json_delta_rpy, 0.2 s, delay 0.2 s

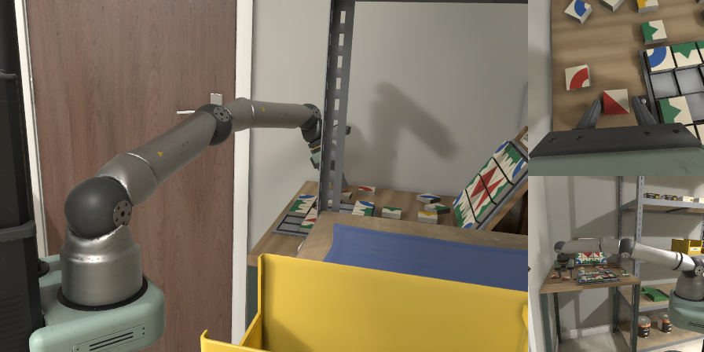R 786 138 27, 28 -41 -87, -83 -56 0, 56. Base. Camera -231 -885 443, 56 78 -27, 82 -58 3

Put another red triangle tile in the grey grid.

{"arm": {"position": {"x": 0.4, "y": 0.1, "z": -1.9}, "grip": 0.34}}
